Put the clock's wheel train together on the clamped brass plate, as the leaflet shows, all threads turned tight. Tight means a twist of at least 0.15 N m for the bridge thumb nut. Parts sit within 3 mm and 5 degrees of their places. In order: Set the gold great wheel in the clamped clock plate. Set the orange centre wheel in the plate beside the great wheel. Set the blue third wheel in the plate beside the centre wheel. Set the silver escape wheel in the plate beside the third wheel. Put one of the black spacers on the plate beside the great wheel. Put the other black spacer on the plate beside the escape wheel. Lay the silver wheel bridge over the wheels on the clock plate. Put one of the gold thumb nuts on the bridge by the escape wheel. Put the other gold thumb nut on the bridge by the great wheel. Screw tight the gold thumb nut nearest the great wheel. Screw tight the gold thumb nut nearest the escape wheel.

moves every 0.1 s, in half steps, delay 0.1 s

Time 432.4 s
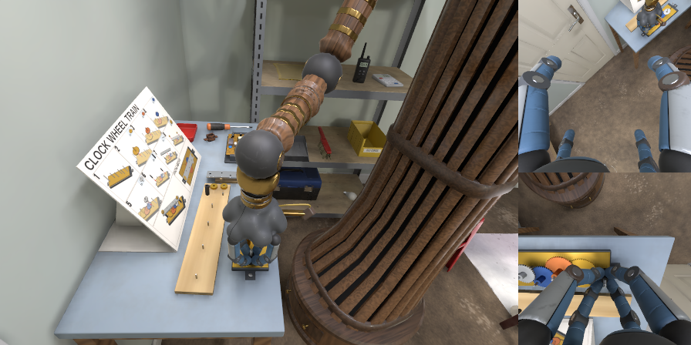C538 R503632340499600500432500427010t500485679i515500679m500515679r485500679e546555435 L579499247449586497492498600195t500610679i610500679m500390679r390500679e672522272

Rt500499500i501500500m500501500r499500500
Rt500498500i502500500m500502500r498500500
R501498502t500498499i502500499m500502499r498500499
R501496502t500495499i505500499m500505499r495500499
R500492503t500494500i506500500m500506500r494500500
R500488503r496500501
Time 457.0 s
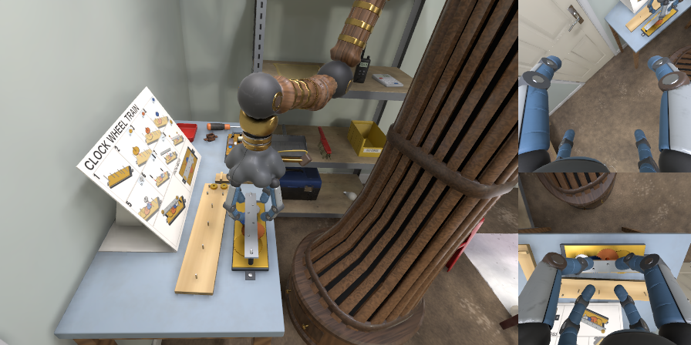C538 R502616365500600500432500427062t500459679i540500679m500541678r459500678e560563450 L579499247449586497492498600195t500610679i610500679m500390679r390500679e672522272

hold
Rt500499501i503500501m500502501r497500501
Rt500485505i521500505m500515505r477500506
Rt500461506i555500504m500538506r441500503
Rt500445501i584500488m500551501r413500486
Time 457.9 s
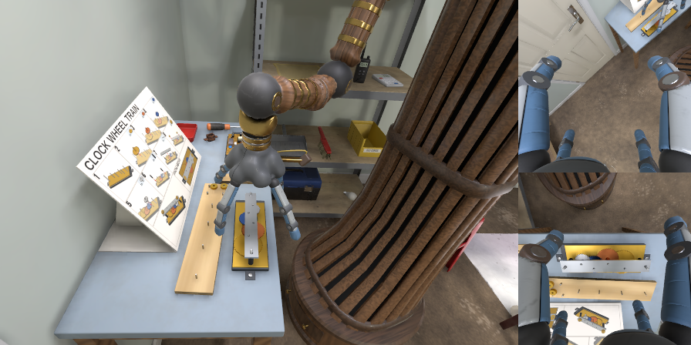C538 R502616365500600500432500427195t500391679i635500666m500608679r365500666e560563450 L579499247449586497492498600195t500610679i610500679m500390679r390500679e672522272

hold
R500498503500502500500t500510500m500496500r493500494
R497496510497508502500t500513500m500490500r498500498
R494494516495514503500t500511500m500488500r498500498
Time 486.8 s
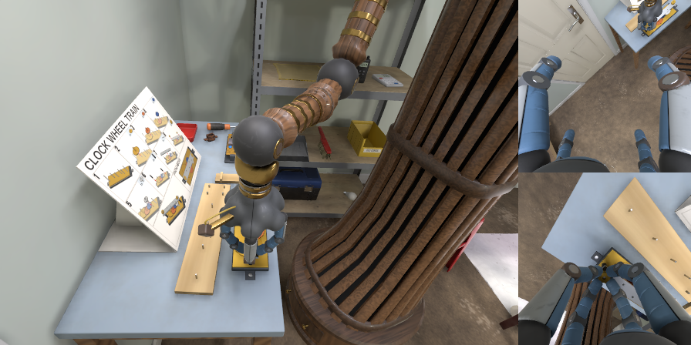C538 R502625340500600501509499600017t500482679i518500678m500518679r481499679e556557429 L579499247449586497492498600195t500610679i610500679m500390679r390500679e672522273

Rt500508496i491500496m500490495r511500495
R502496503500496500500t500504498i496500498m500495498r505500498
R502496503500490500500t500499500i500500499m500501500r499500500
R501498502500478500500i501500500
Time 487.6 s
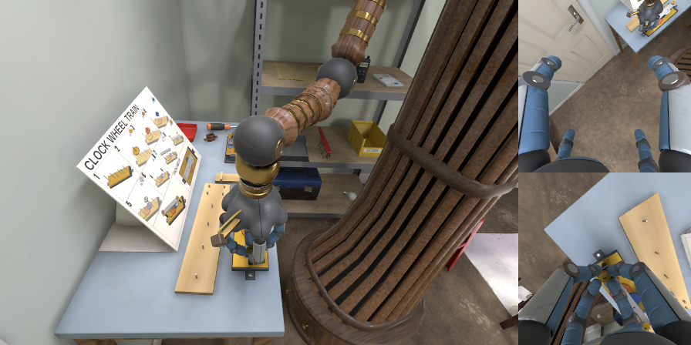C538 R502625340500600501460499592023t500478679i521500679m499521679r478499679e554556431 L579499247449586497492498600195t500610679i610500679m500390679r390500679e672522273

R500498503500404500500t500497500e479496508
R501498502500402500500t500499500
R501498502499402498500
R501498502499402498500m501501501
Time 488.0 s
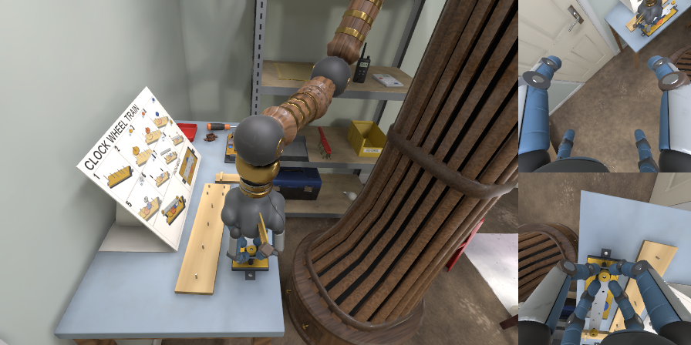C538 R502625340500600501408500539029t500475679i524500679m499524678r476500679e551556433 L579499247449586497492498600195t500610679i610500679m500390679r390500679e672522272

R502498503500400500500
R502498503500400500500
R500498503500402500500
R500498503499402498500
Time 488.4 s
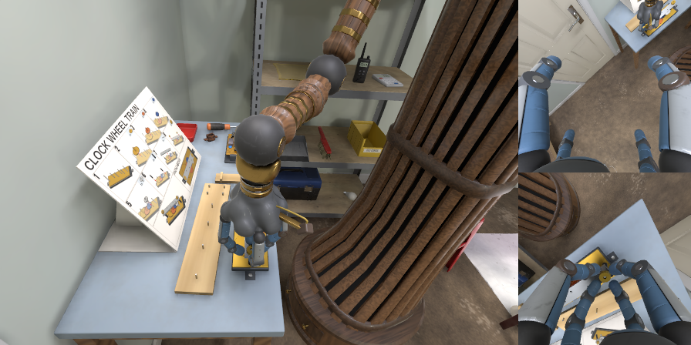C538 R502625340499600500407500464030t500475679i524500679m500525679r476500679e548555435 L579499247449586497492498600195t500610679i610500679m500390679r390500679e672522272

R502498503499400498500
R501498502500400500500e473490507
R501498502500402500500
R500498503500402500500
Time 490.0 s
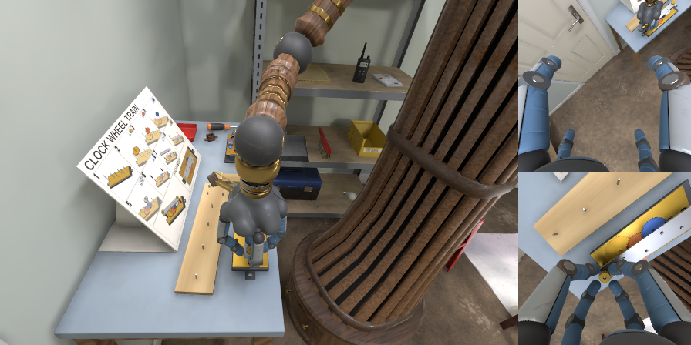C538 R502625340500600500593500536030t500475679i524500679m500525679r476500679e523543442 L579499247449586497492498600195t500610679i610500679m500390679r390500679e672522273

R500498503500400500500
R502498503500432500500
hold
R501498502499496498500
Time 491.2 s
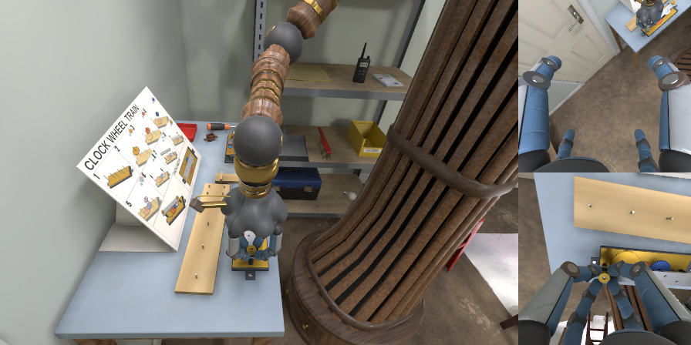C538 R502625340501600500568500573020t500480680i520500679m500520679r480501680e520541442 L579499247449586497492498600195t500610679i610500679m500390679r390500679e672522273

R501498504501602502500t500503499i498500499m499497499r504499498
R501500504501604502500t500506497i494500496m499493496r508499496
R501500502501604502500t500510495i490501493m499489493r514499493
R501498502501604502500t500510495i489500494m500487493r515499493
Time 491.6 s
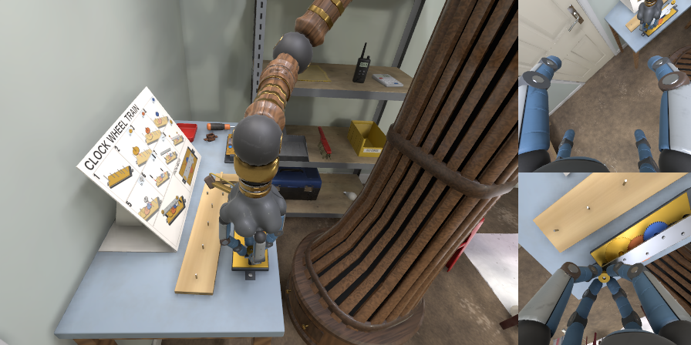C538 R502625340501600500600499504018t500481679i518500679m500519679r480501680e528547441 L579499247449586497492498600195t500610679i610500679m500390679r390500679e672522272

R500498503498604501500r514499493
R502498503498604501500e526514491
R502498503501602502500m499487493
R501498502501600502500
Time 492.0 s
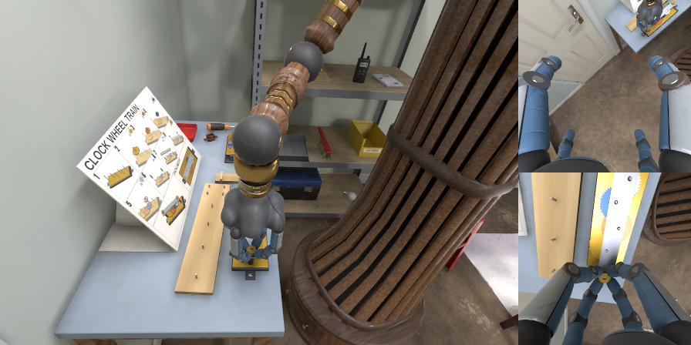C538 R502625340500600499572499430017t500482679i518500678m501519679r481501679e535551440 L579499247449586497492498600195t500610679i610500679m500390679r390500679e672522272

R500498503500600500500
R501498504500600500500
R502498503500600500500
R502498503500600500500
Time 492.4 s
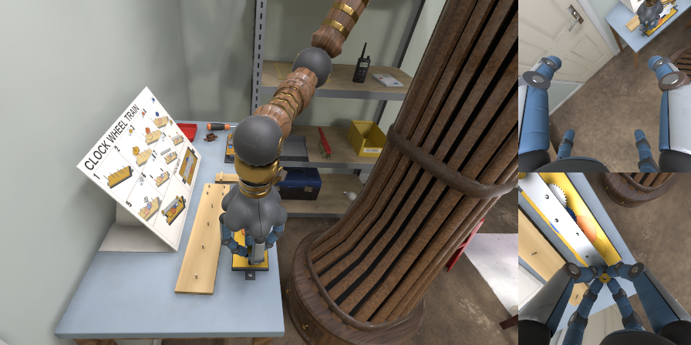C538 R502625340500600500502500400017t500482679i519500678m501519679r482501679e542554437 L579499247449586497492498600195t500610679i610500679m500390679r390500679e672522272

R501498504501598502500
R501498504501598502500
R501498502500600500500
R501498502500600500500
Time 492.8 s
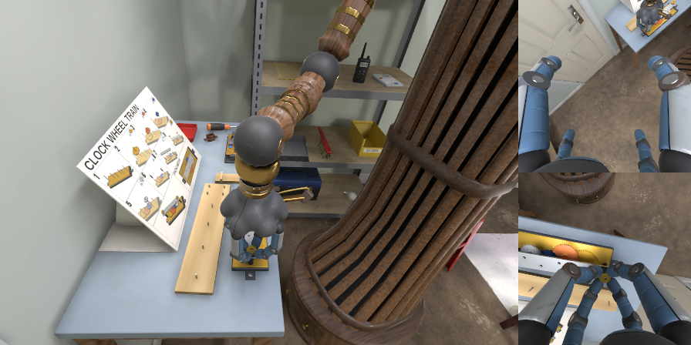C538 R502625340500600500432500427017t500482679i519500679m501519679r482501679e547555435 L579499247449586497492498600195t500610679i610500679m500390679r390500679e672522272

R501496504500598500500e509502491
R501498504500598503500t500508496i488501494m498487493
R502498503501600502500
R502496503500600500500
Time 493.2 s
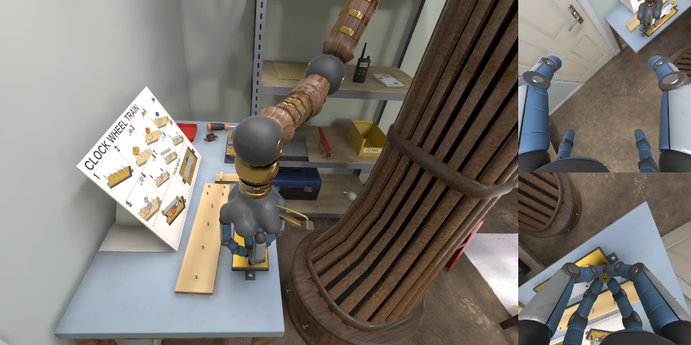C538 R502625340500600500400500495017t500482679i519500679m501518679r482501679e550556433 L579499247449586497492498600195t500610679i610500679m500390679r390500679e672522272

R501498504500600500500
R501498504500600500500
R502496503501598502500
R502496503501596502500
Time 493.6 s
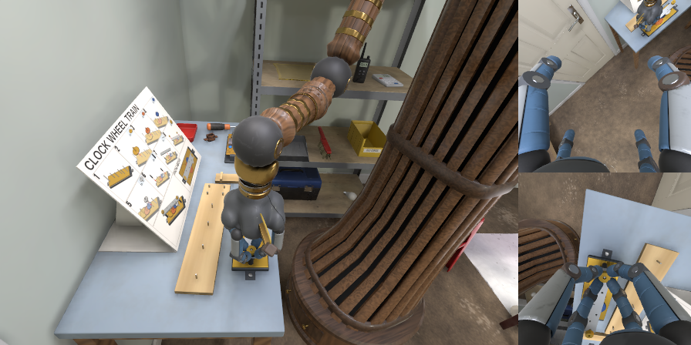C538 R502625340501600500425500566017t500481679i519500679m501518679r482501679e553557431 L579499247449586497492498600195t500610679i610500679m500390679r390500679e672522272

R501498502498594501500
R501496502498594501500
R501496504500592500500
R501498504501562502500
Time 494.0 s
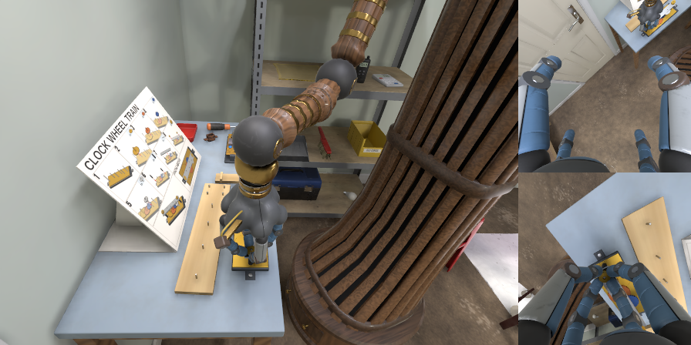C538 R502625340500600500489500599017t500481679i519500679m500518679r482500679e556557430 L579499247449586497492498600195t500610679i610500679m500390679r390500679e672522272

R501496502501524502500
hold
Rt500508496i491501495m499489494r511499494
Rt500506497i492501496m499491495r509499496
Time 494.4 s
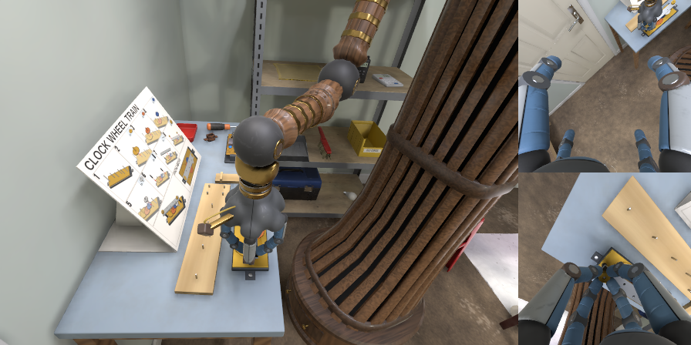C538 R502625340500600500509500600017t500481679i518500679m500518679r481500680e557557429 L579499247449586497492498600195t500610679i610500679m500390679r390500679e672522272

hold
Rr509500495
Rr510500495
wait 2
Rt500504498i495500498m500494497r506500497
R502496503500496500500t500501500i499500500m500499500r501500500
R502496503500488500500t500499500i501500500m500501500r499500500e488496501
R501496502500478500500t500499500i501500500m500501500r499500500
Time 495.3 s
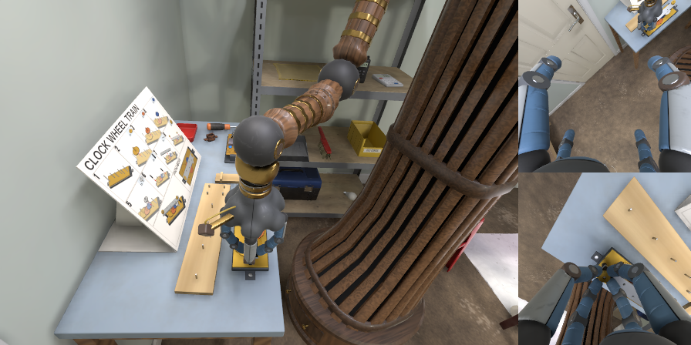C538 R502625340500600501504499600020t500480680i520500679m500519680r480500680e556557430 L579499247449586497492498600195t500610679i610500679m500390679r390500679e672522272

R500496503500448500500t500498499i502500499m500502499r498500499
R502496503499420498500t500497499i503500499m500503499r497500499
R502498503499408498500t500496500i504500500m500505500r494500499
R500498503500404500500t500497500m500504500r496500500
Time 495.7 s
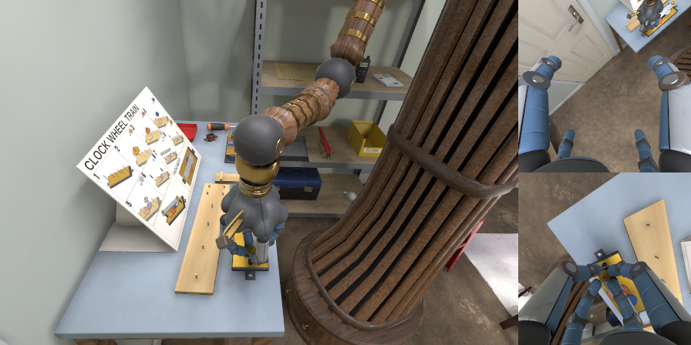C538 R502625340500600500452500588026t500476679i523500678m500523679r477500679e554557431 L579499247449586497492498600195t500610679i610500679m500390679r390500679e672522272

R501498502500404500500r498500500
R502498503500402500500
R501498504500402500500i501500500
R501498502499402498500
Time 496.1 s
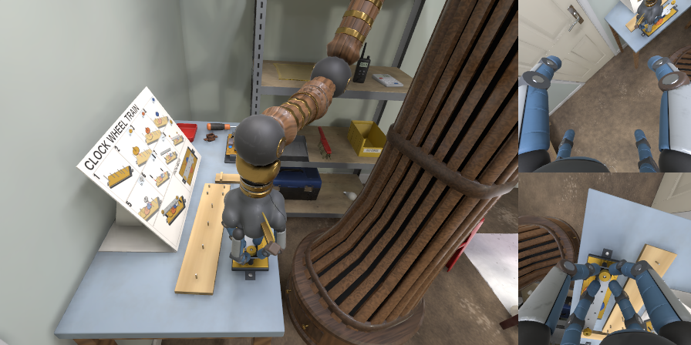C538 R502625340499600501405499531030t500475679i524500679m500525679r475500679e551556433 L579499247449586497492498600195t500610679i610500679m500390679r390500679e672522272

R501498502499400498500
R500498503500400500500e475492506
R500496503500402500500
R500498503500402500500
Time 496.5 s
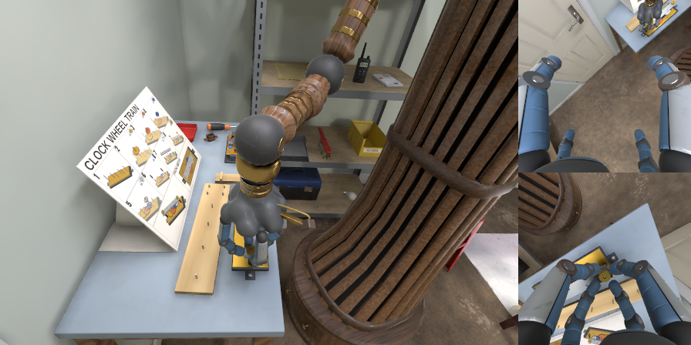C538 R502625340499600500410500455030t500475679i525500679m500525679r475500679e547555435 L579499247449586497492498600195t500610679i610500679m500390679r390500679e672522272

R502498503500400500500
R502498503500400500500
R501498502499402498500
R501498502499402498500
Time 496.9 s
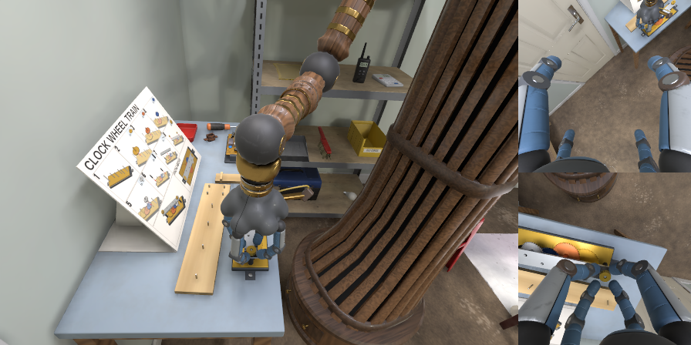C538 R502625340500600500467500406030t500475679i525500679m500525679r475500679e544554437 L579499247449586497492498600195t500610679i610500679m500390679r390500679e672522272

R501498502500400500500e466486504
R501498502500400500500
R500498503500402500500
R501498504500402500500
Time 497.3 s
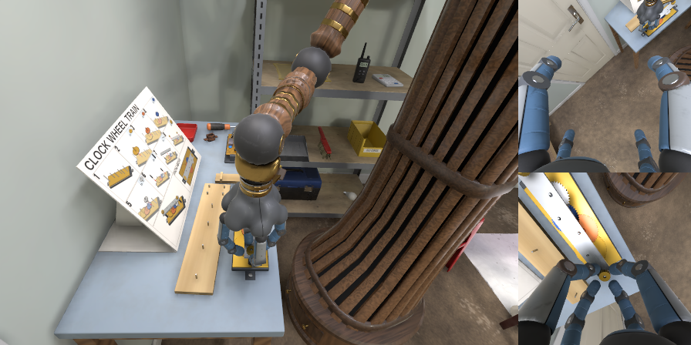C538 R502625340500600500542500409030t500475679i525500679m500525679r475500679e538552439 L579499247449586497492498600195t500610679i610500679m500390679r390500679e672522272

R501496504500400500500
R501498502500398500500
R501498502500398500500
R500498503500398500500e461474503
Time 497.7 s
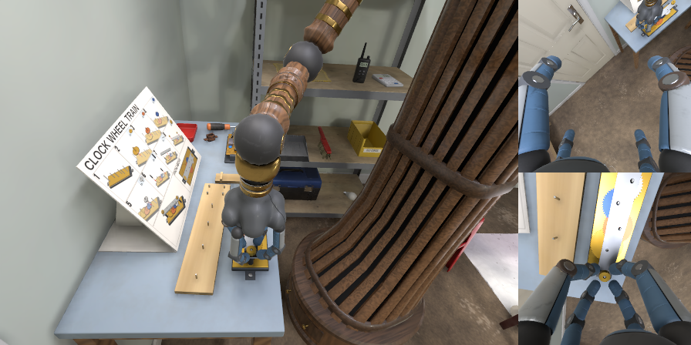C538 R502625340500600500594500466030t500475679i525500679m500525679r475500679e531549441 L579499247449586497492498600195t500610679i610500679m500390679r390500679e672522272

R500498503499396498500
R502500503500396497500
R502500503500396500500
R501498502500396500500
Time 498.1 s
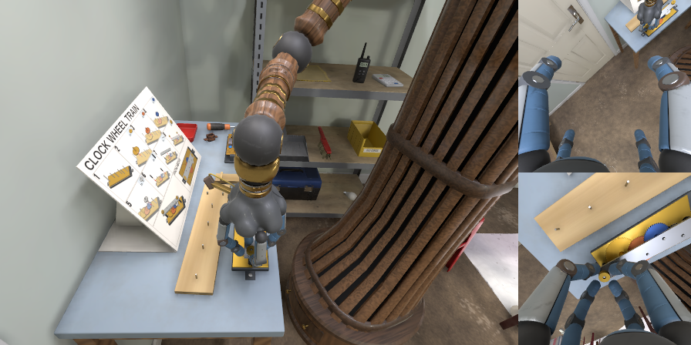C538 R502625340500600500589500545030t500475679i525500679m500525679r475500679e523543442 L579499247449586497492498600195t500610679i610500679m500390679r390500679e672522273

R500498503499400498500
R501498504499432498500
hold
R501498502500496500500
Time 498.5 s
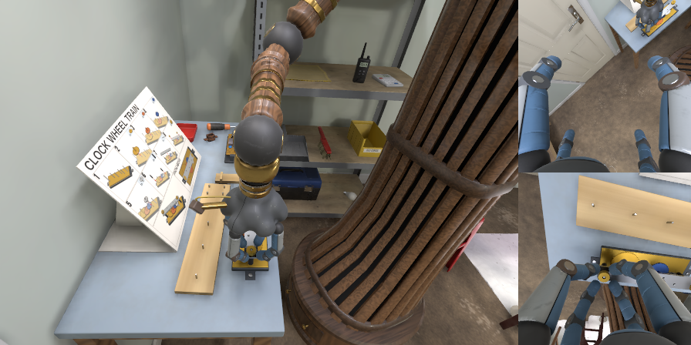C538 R502625340500600500556500583030t500475679i525500679m500525679r475500679e518539443 L579499247449586497492498600195t500610679i610500679m500390679r390500679e672522273

hold
Rt500502500i498500500m500499500r502500500
Rt500506500i495500500m500495500r506500500
R501500502500504500500
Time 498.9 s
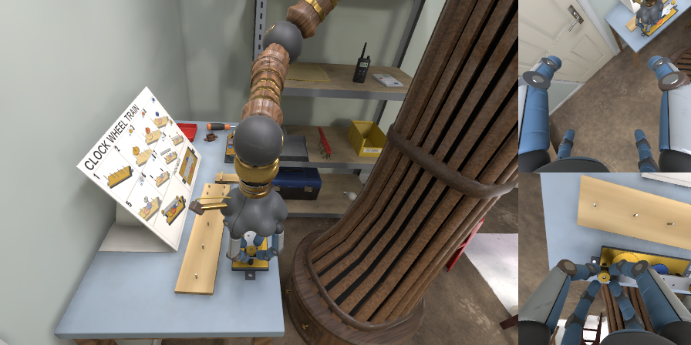C538 R502625340500600501556499583027t500477679i523500679m500524679r477500679e518539442 L579499247449586497492498600195t500610679i610500679m500390679r390500679e672522273

R501500502500510500500t500506500i495500500m500495500r506500500
R502498503498518501500i495500500m500495500r506500500
R502498503498548501500t500500499i494500500m500497500r501500499
R501500504500584500500t500504498i496500498m500496498r505500497
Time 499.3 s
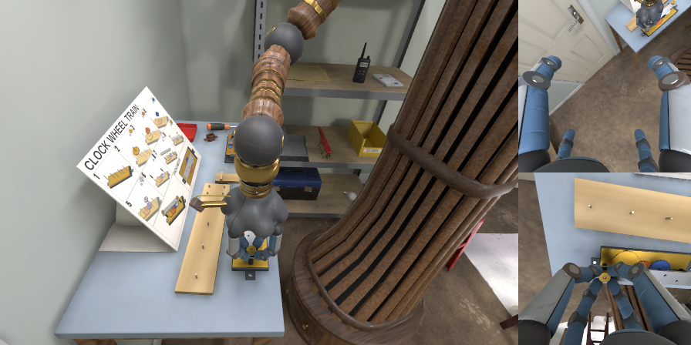C538 R502625340500600500571500570020t500481680i519500680m500520680r480500680e520541442 L579499247449586497492498600195t500610679i610500679m500390679r390500679e672522273

R502500503500602500500t500508496i492500494m500492495r510499494
R501500502500604500500t500511495i488500492m500488493r515499492
R501498502500604500500t500510495r514499493e529518489
R502498503501604502500
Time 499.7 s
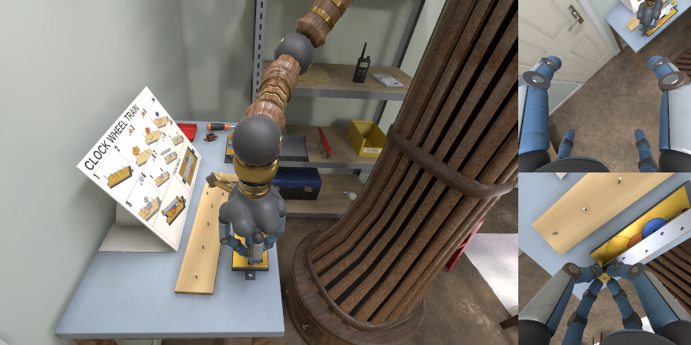C538 R502625340501600500600499498017t500482679i518500679m500519679r481500679e528547441 L579499247449586497492498600195t500610679i610500679m500390679r390500679e672522273

R502498503501604502500m499489494
R501498502500604500500
R501498502500604500500
R501498502501600502500
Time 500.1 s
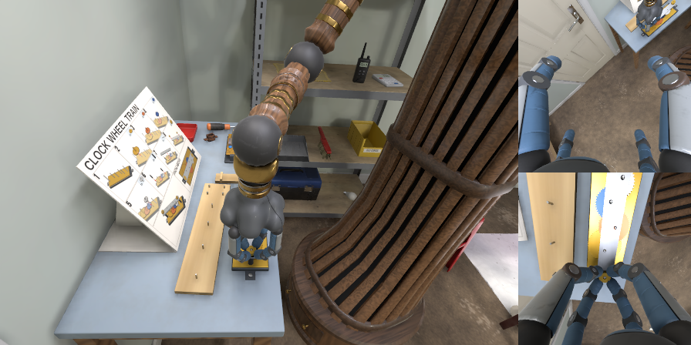C538 R502625340501600500567499426017t500482679i518500679m500519679r481500679e536551439 L579499247449586497492498600195t500610679i610500679m500390679r390500679e672522272

R501498502501598502500
R501496502498600501500
R501496502498600501500
R501498502501600502500e514504488
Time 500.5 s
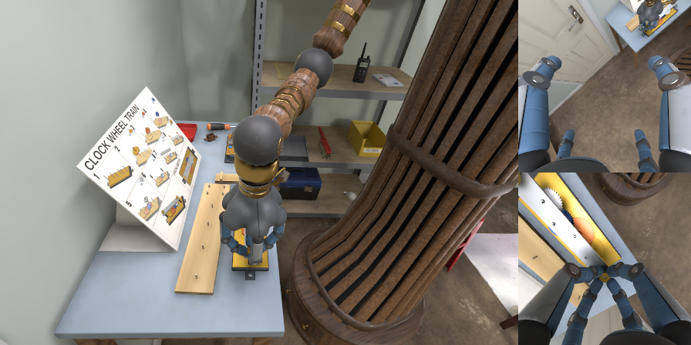C538 R502625340500600500496500400017t500482679i518500679m500519679r481500679e542554437 L579499247449586497492498600195t500610679i610500679m500390679r390500679e672522272

R501498502501598502500
R500496503500598500500
R500496503500600500500
R501498502498600501500
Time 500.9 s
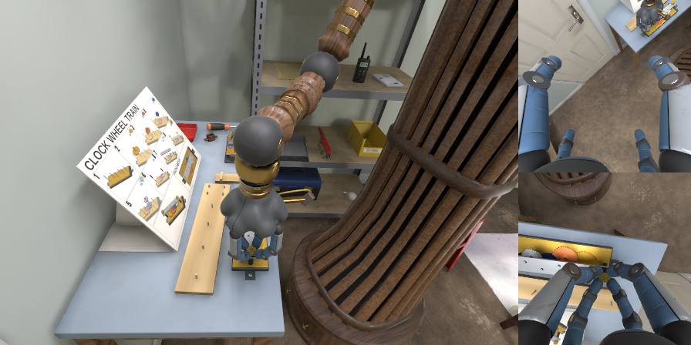C538 R502625340500600501428501431017t500482679i519500679m500519679r482500679e546555435 L579499247449586497492498600195t500610679i610500679m500390679r390500679e672522272

R501496502498600501500
R500496503500600500500
R500498503500598500500
R501496502501598502500
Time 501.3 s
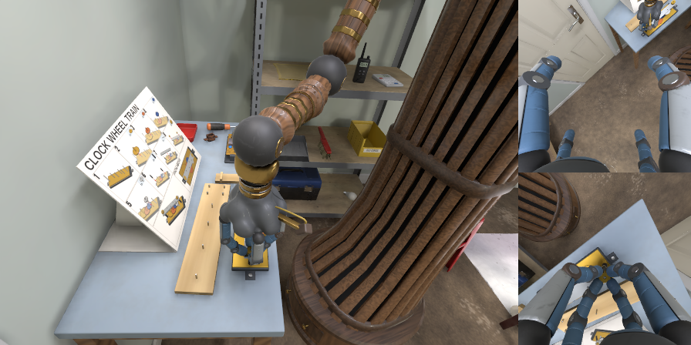C538 R502625340501600500400501501017t500482679i519500679m500519679r482500679e550556433 L579499247449586497492498600195t500610679i610500679m500390679r390500679e672522272

R501496502501600502500
R500498503498600501500
R501496504498598501500e508500494
R501496504501596502500
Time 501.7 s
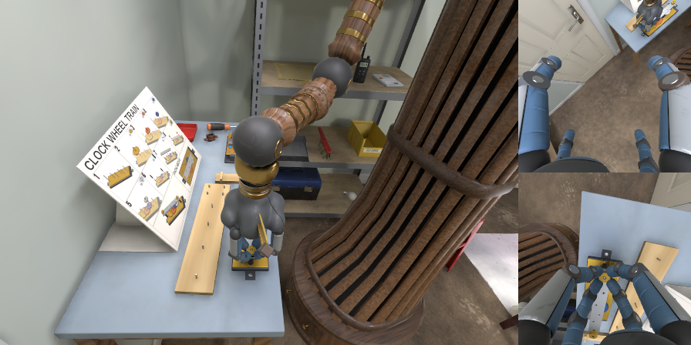C538 R502625340500600500429500570017t500482679i518500679m500519679r481500679e553557431 L579499247449586497492498600195t500610679i610500679m500390679r390500679e672522272

R500498503501596502500
R501496502500596500500i489501494m499489494r512499493
R502496503498594501500
R502498503500568503500
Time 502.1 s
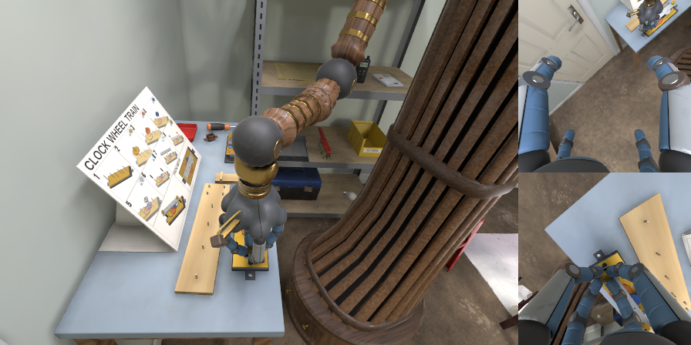C538 R502625340500600500495500600017t500482679i518500678m500519679r481500679e556557430 L579499247449586497492498600195t500610679i610500679m500390679r390500679e672522272

R502496503500530500500
hold
hold
Rt500507497i492500496m500492496r509499496
R501496504500496500500t500502499i498500499m500498499r503500499
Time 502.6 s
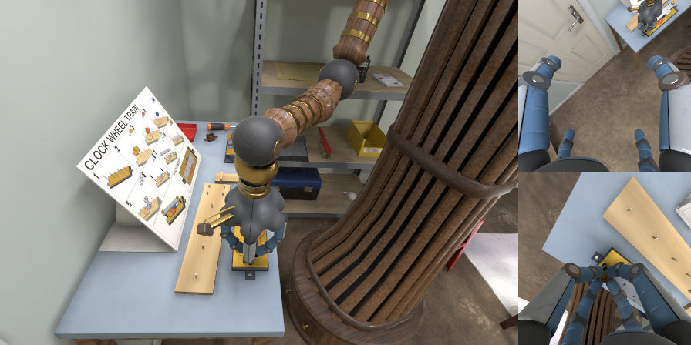C538 R502625340500600500508500600017t500482679i518500678m500519678r481500679e557557430 L579499247449586497492498600195t500610679i610500679m500390679r390500679e672522272

R501496504500488500500t500499500i501500500m500501500r499500500
R501498502500476500500t500499500i501500500m500502500
R501498502500448500500t500499499i502500499r498500499
R501496502500420500500t500498500i502500500m500503500
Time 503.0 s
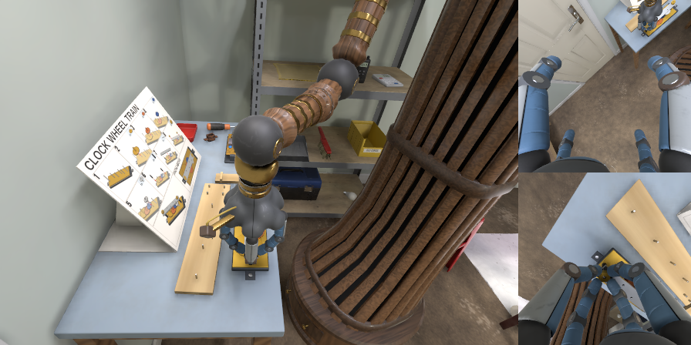C538 R502625340500600500493500600021t500480680i520500679m500520679r480499679e556557430 L579499247449586497492498600195t500610679i610500679m500390679r390500679e672522272

R502496503500408500500t500494500i505500500m500505500r495501500
R501498504500406500500t500496499r496501500
R500498503500404500500t500498499m500502500e479496508
R501498502500402500500i501500500
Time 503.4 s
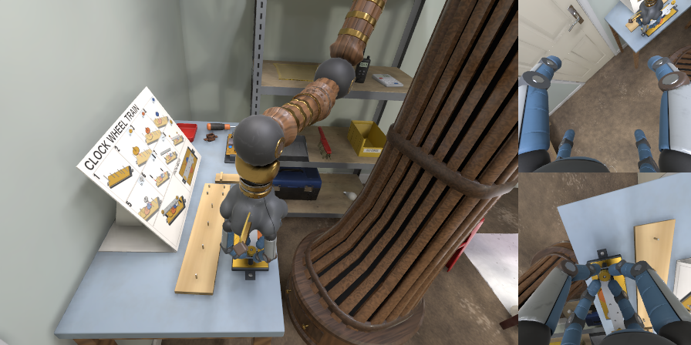C538 R502625340500600501430499571030t500475679i524500679m500525679r475500679e553557432 L579499247449586497492498600195t500610679i610500679m500390679r390500679e672522272

R502498503499400498500
R501498502499400498500
R500498503500402500500
R501498502500402500500
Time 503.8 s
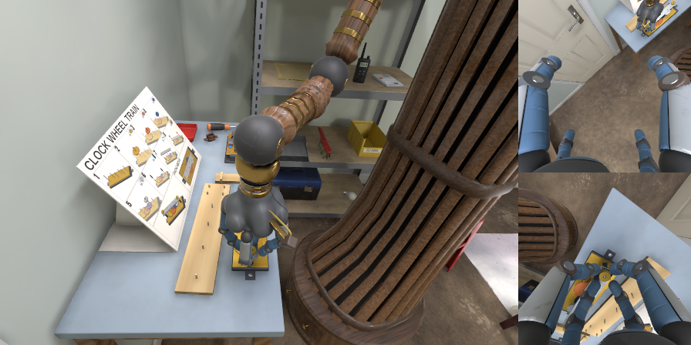C538 R502625340500600500400500502030t500475679i525500679m500525679r475500679e550556433 L579499247449586497492498600195t500610679i610500679m500390679r390500679e672522272

R501498502500400500500
R500498503500400500500
R502498503499402498500e473490507
R502498503499402498500
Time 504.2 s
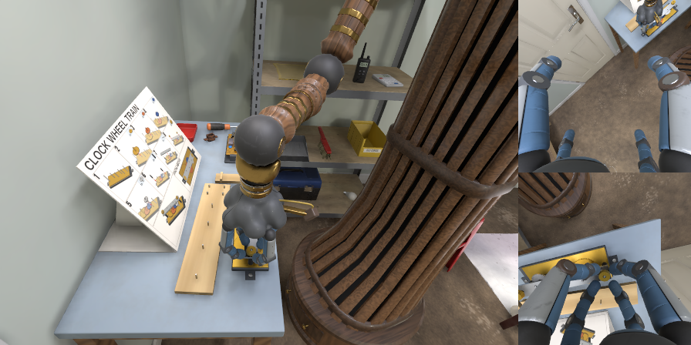C538 R502625340499600500427500431030t500475679i525500679m500525679r475500679e546555436 L579499247449586497492498600195t500610679i610500679m500390679r390500679e672522272

R500498503500400500500
R501498502500400500500
R501498502500402500500
R502498503500402500500
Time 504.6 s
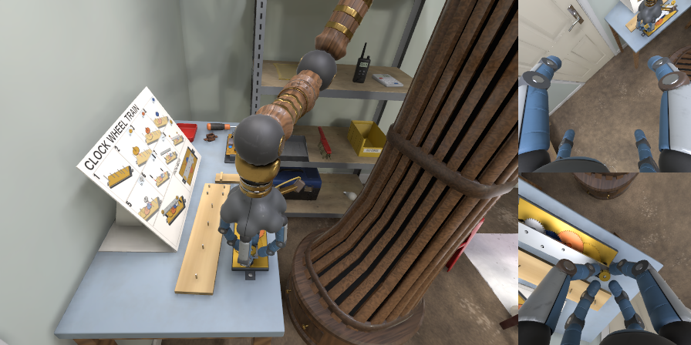C538 R502625340500600500496500400030t500475679i525500679m500525679r475500679e541553438 L579499247449586497492498600195t500610679i610500679m500390679r390500679e672522272

R501498504500400500500
R500498503500400500500e465482505
R500498503500402500500
R500496503499400498500
